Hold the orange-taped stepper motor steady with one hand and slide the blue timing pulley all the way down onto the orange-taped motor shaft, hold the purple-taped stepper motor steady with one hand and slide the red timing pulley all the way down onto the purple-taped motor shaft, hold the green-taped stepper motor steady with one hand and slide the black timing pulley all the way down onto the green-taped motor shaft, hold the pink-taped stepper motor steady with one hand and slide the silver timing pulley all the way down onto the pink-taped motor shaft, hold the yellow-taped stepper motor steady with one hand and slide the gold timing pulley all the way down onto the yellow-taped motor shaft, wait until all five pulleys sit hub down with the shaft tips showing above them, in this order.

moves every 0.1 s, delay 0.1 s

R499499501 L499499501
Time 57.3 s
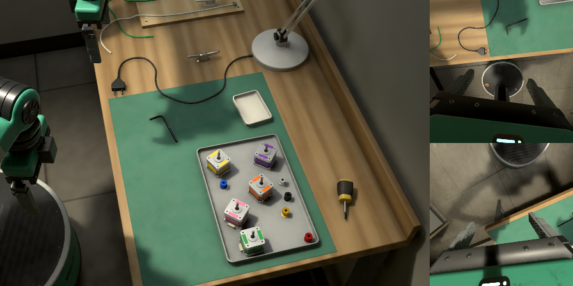C553 R429716388501600500503500600110e390674305 L445712477500600500497500400110e427669567

B503498500
B512494500
B523489500
B534484500
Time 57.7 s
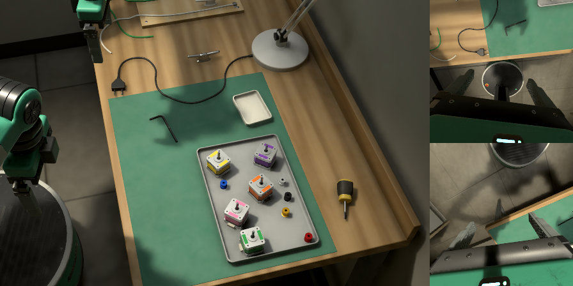C553 R433716387501600500503500600110e395674303 L449712475501600500497500400110e432669564

B543480500
B549477500
B552475501
B552475501
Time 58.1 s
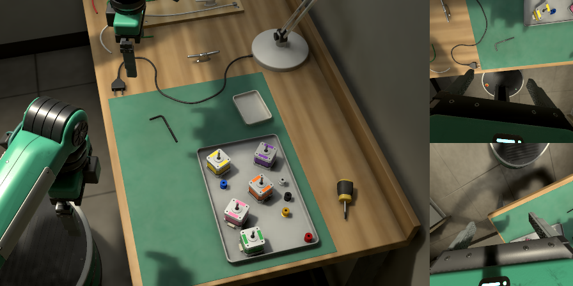C553 R454716376500600500503500600110e415674293 L470712464500600500497500400110e452669554

B549477500
B544479500
B536483500
B526488500
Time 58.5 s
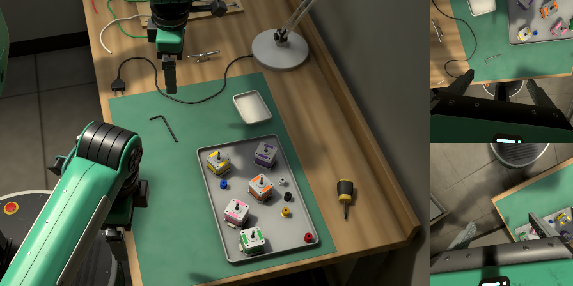C553 R473716366500600500503500600110e433674283 L489712455500600501497501400110e470669544

B514493500
hold
hold
hold
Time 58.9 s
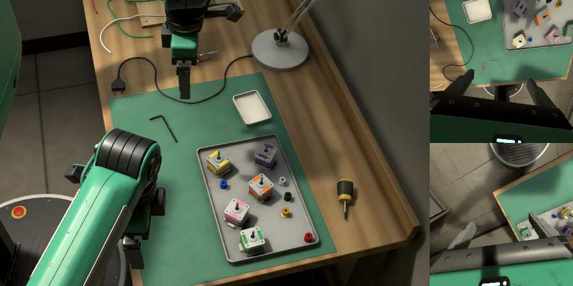C553 R476716364500600500503500600110e437674281 L492712453500600501497501400110e474669543

hold
hold
R502502504501503500500 L503502498499505499500
R503504510502507501489 L506505496497510499493
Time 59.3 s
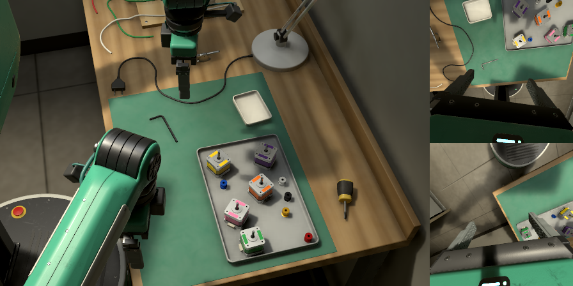C553 R476716365500600500504500600110e437674281 L492712453500600500496500400110e474669543

R507509517503513502500 L512511493494518498500
R512514523504518503490 L518516490492524497495
R515518528504522503500 L522518487491528496500
R516519530505524503490 L522518486490529496495
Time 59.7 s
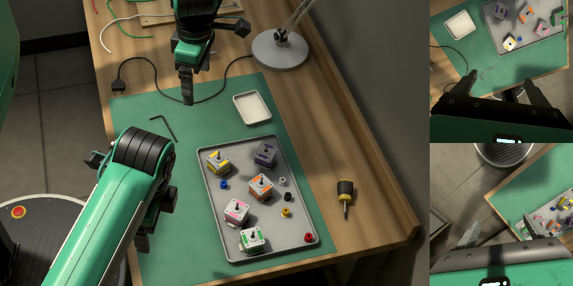C553 R481721372497600506525495597089e442676284 L498718449502600491467492406098e474674543

R515519530506524503500 L520518486490529496500
R516519530506524503490 L520518487490529496495e502518495
R516519530505525503500 L520518487491529496500e503517493
R517519531506525503490 L520518487491529496495e504520490
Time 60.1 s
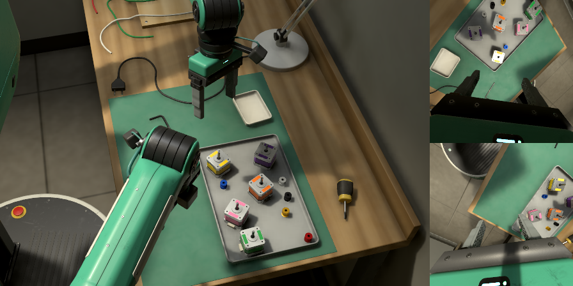C553 R488730385496599515558490581069e451682292 L508726443499597476430483431088e475683541

R517519531506524503500 L520518486490530496500e504521489
R517519530506524503491 L520517486490530496494e505520486
R517519530506524503500 L519518487490529496500e506517484
R517519530506525503490 L519518487491529496495e507518480
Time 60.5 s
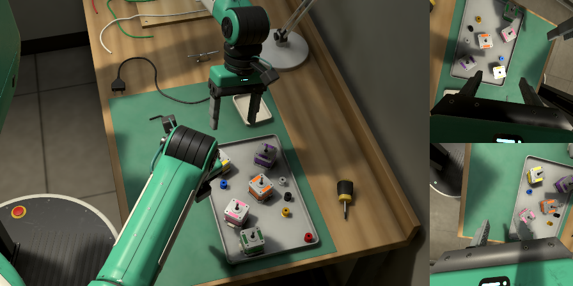C553 R496739398498597524584489554050e458687299 L517734437490593465407479470077e476691537

R518519529505525503500e513512519 L519518488491529496500e508518476
R518519529505524503490 L519518488491529496495e508517473
R517518529506524503500 L519518488490529496500e509515469
R517519529506525503495 L518517488490530496495e510513465
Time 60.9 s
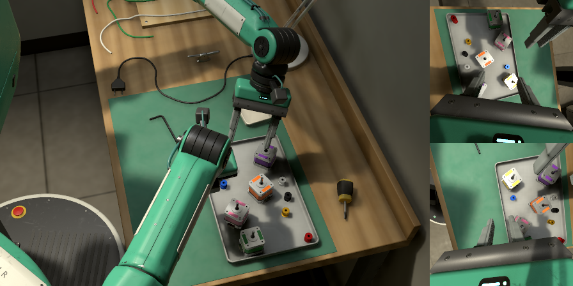C553 R504747411503595532598491519030e464693307 L526742431478589459403482515067e479698527

R516518526506525502500 L518517488491529496500e510510461
R514518522505524502500 L518517489491529496495e510507456
R511517517505523503500 L517517490491528496500
R508516513505520503500 L515515491491526496500
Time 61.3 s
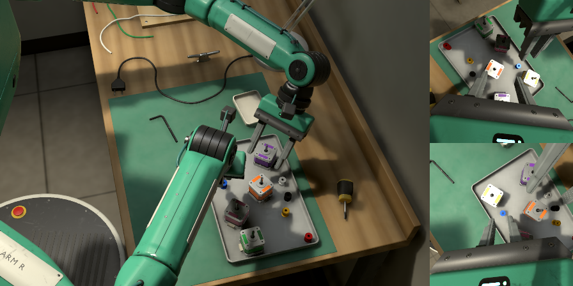C553 R512756422511592538598497478025e468702316 L535751426461583460421493561057e484703507

R505511508504515501500 L510511494494520496500
R502506505502510500500 L505507497496513497500
R500502503501505500500 L501502499498506498500
L499500501500502499500
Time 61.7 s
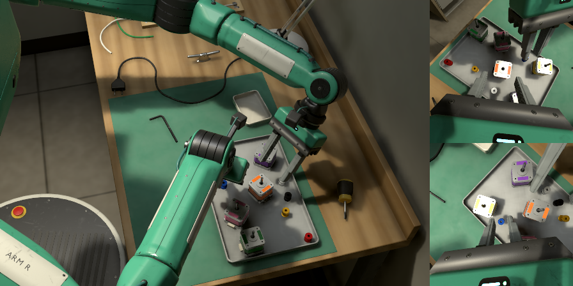C553 R514760425516591539593499463025e468705318 L538755424456582463436500577057e485703497

hold
hold
hold
hold
R499498501 L498498501
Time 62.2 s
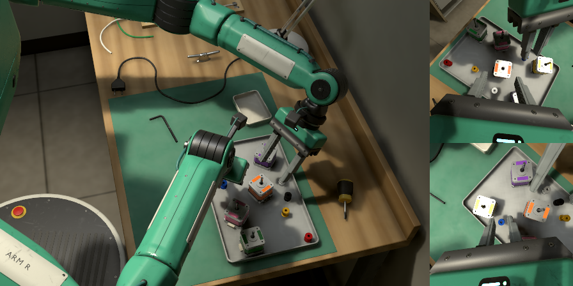C553 R514760425516591539593499463025e468705318 L538755424456582464436500577057e485703496

hold
L498498501
R498499500
hold
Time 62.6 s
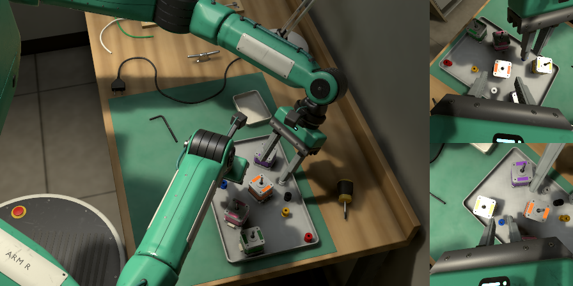C553 R514760425516591539593499463025e468705318 L538755424456582464436500577057e485703496

hold
R498507501 L495508498
R498515501 L492516496
R498518501 L491520496
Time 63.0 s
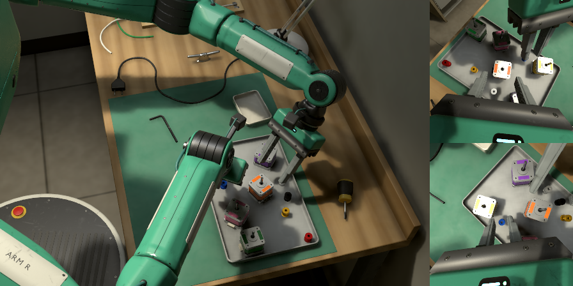C553 R513763425516591539593500463025e467707318 L537758423456582464436500577057e485705496

R498515500 L492518496
R498512500 L494515497
R499509500 L495510498
R499505501 L497506499500500500500
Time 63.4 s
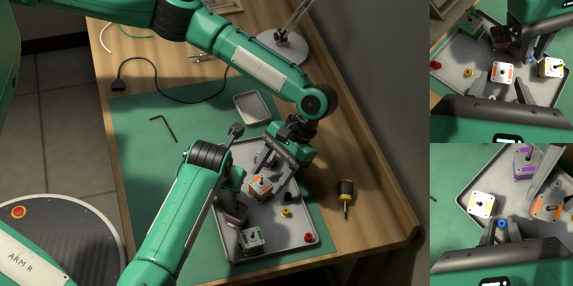C553 R513769425516591539593499463025e467709318 L535765422456582464436500577057e484709496

R499502501 L498503500
hold
hold
R499499500500500500485 L498499500500500500479
hold
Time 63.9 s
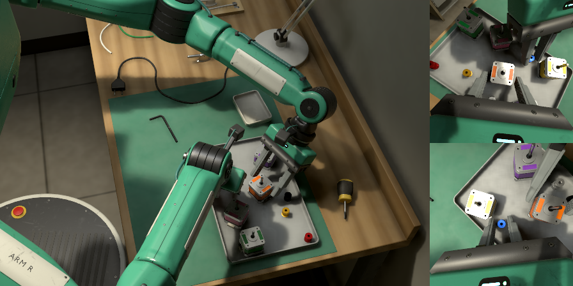C553 R513770425516591539593499463025e466710319 L534766422456582464436500577057e483710495

hold
hold
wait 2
R502492500500502500500
R506483499500504500500
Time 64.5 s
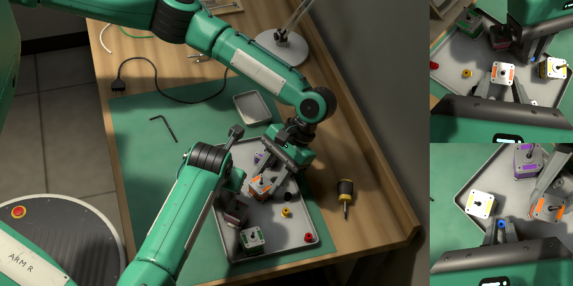C553 R513770425516591539593500463016e466710319 L534766421456582464436500577042e483710495

R511471498500507500500
R516462497500509500500
R524463495500510500500
R532470494500510500500
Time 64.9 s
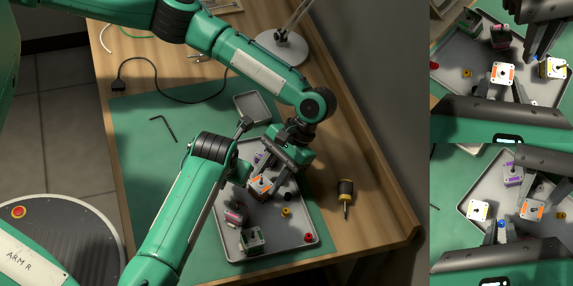C553 R518759424520591538589500454016e468705319 L534766421456582464437500577042e483710495

R534484493500509500500e508489509
R530495495500507499500
R518502497500504499500
R507504499
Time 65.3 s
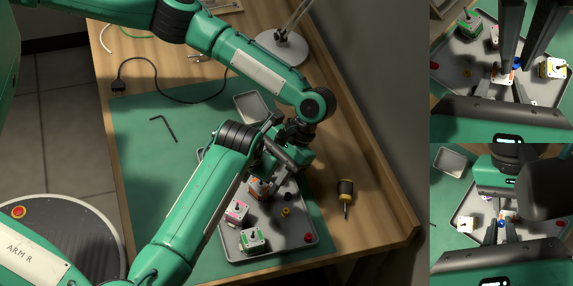C553 R533751421525591535582500443016e471701322 L534766421456582464437500577042e483710496

hold
R499500500
hold
hold
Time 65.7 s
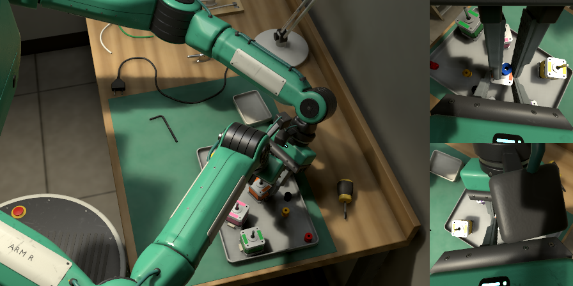C553 R534753421525590535582500442016e471701322 L534766421456582464437500577042e483710496

R498500500
R498501501
R499502501
R499503501
R499503500
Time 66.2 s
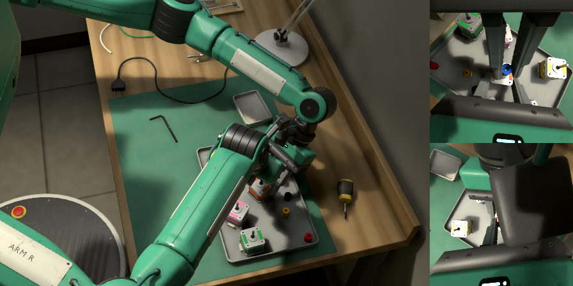C553 R534754421525590535582500442016e471702322 L534766421456582464437500577042e483710496

R499503500
hold
R499501501
hold
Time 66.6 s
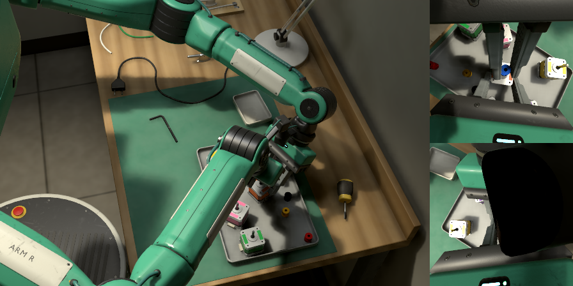C553 R534755421525590535581500442016e471702322 L534766421456582464437500577042e483710495

hold
R499503501
R499507501
R499509500
R499508500
R499506500
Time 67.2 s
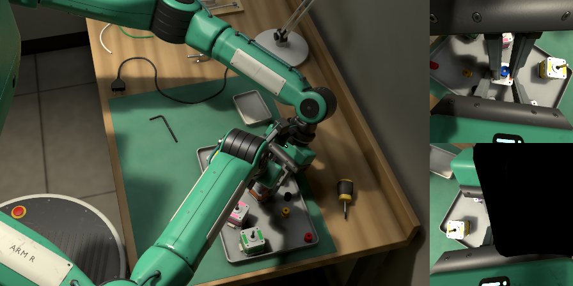C553 R534758421525590535582500442016e471704322 L534766422456582464437500577042e483710496

R499504501
hold
hold
R499501500500500500510 L499499500500500500515
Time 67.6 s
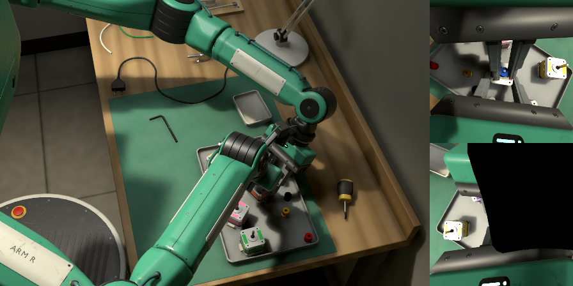C553 R534759421525590535581500442016e470704322 L534766422456582464437500577042e483710495

hold
hold
hold
R499495501500501500500 L499497501e500495498
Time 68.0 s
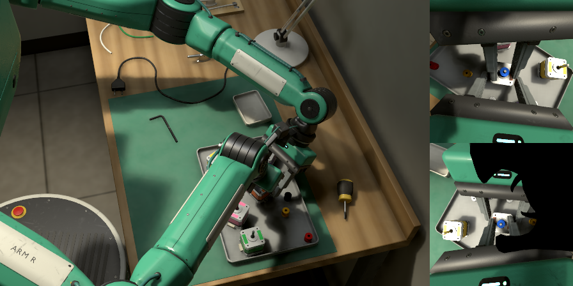C553 R534760421525590535582500442026e470705322 L534766421456582464437500577057e483710495

R499488500500504500500 L500495502499498500500
R502480497500507500500 L501491504499496500500
R507474493500511500500 L502488506499494501500
R515476484500514500500 L503485511498491502500
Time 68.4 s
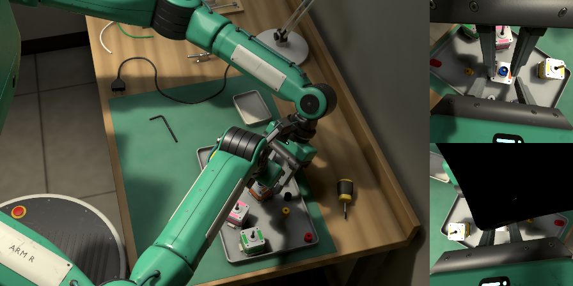C553 R535754420527590533577500436026e471703322 L535764422457582462434500575057e484709497

R525485472500515500500 L503485518497489502500
R533494463500515500500 L503487524497489502500
R536498459500515500500 L503489528497488502500
R535501460500515499500 L502492531497488502500
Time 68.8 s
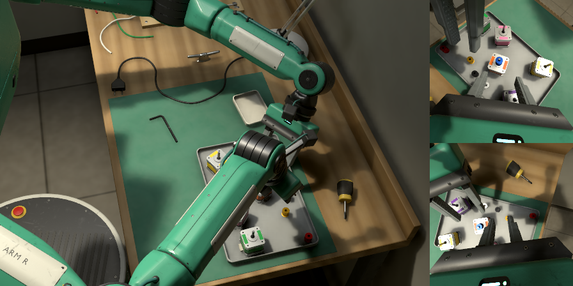C553 R546749407534590526561500421026e470699319 L537758430461579452423501563057e482709508

R531505464499515499500 L502493532497489502500e490502531
R523512473499515500500 L502493530497490502500e491500527
R513520485500515500500 L502494525498491502500e492500521
R504523494500512500500 L501496518498493502500
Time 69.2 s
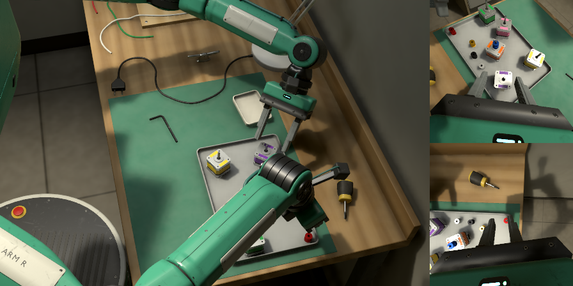C553 R558753393538591518542500409026e469699318 L538756443468576443413501550057e478710523

R500518498500509499500 L500497511499496501500
R499509499500505499500 L499498506
R499503500 L499498502500499500500
R499500500
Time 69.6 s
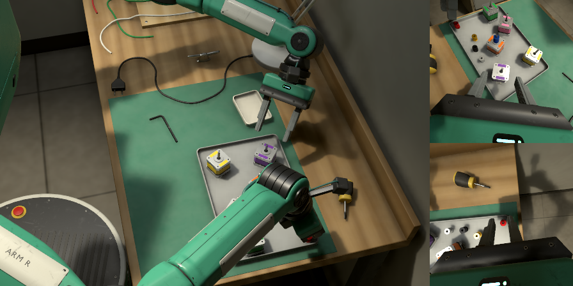C553 R559759392541590514531500405026e469703319 L539755448470575441411500545057e476710528

hold
hold
R499504500 L497508497
R498510499 L496517495
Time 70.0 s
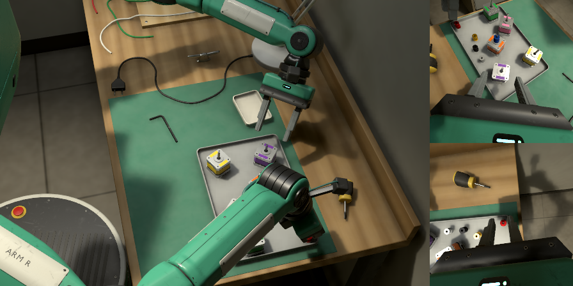C553 R559760392541590514531500405026e469703320 L539755448471575440410500544057e475710529

R498513499 L496520494
R499511500 L496518494
R499509501 L496514495
R498507500 L497510496
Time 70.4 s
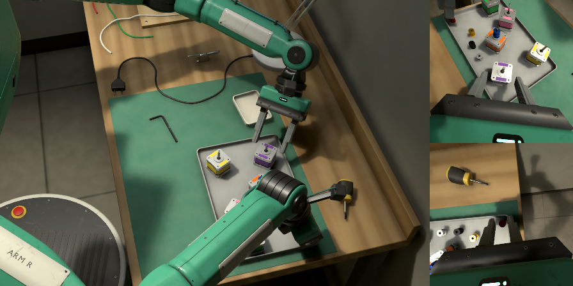C553 R559766392541590514531500405026e469706320 L537764445470575440410500544057e474715526

R499504500 L498506498
L498503499
R499499500 L499501500
hold
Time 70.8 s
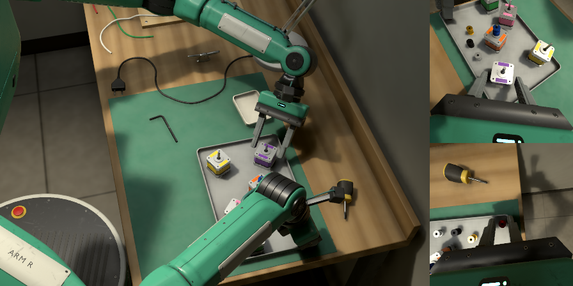C553 R559767392541590514531500405026e469706320 L537766444470575440410500544057e474716526

hold
R499499500500500500486 L499499500500500500479
hold
hold
